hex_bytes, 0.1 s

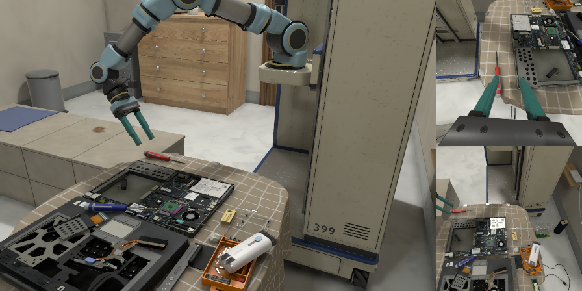R -233 433 1005, 53 77 -37, -56 -1 -83, 45. Camera 513, 0 41 91, 100 0 0

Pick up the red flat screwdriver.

7C07AF7E286A80E7A96EF
